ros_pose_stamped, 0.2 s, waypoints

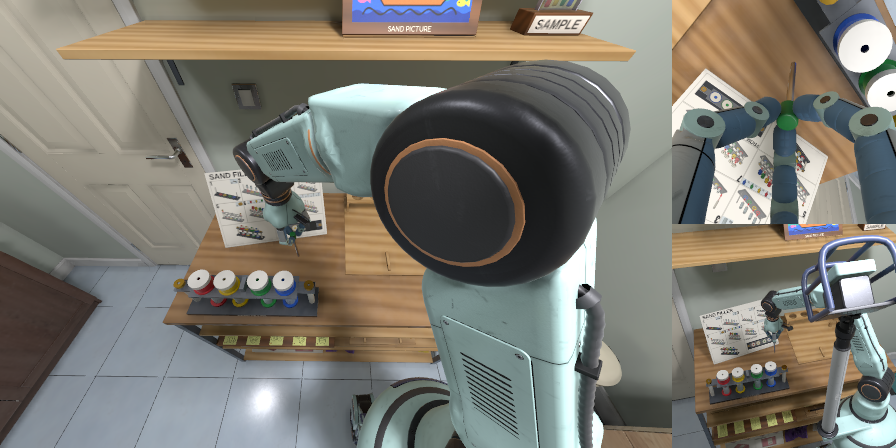R 412 324 293, 9 -6 -99, -33 94 -8, 12, tips 0 -11 147, 14 8 146, -12 8 146. Base. Head 0 50. Camera 45 210 768, 64 0 -76, 0 -100 0
pose: {position: {x: 0.4115, y: 0.3240, z: 0.2931}, orientation: {x: -0.171, y: 0.984, z: -0.035, w: 0.042}}
gripper: {position: 0.0119}
thumb: {thumb_x: 0.0000, thumb_y: -0.0113, thumb_z: 0.1466}
index: {index_x: 0.0136, index_y: 0.0083, index_z: 0.1461}
middle: {middle_x: -0.0124, middle_y: 0.0078, middle_z: 0.1465}
base: {forward: 0.0000, left: 0.0000, turn_left: 0.000}
head: {pan: 0.000, tilt: 0.871}

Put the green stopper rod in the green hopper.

pose: {position: {x: 0.3765, y: 0.3780, z: 0.3051}, orientation: {x: -0.171, y: 0.984, z: -0.032, w: 0.040}}
gripper: {position: 0.0000}
thumb: {thumb_x: 0.0000, thumb_y: -0.0067, thumb_z: 0.1446}
index: {index_x: 0.0086, index_y: 0.0058, index_z: 0.1439}
middle: {middle_x: -0.0074, middle_y: 0.0053, middle_z: 0.1443}
base: {forward: -0.0001, left: 0.0002, turn_left: 0.000}
head: {pan: -0.003, tilt: 0.870}
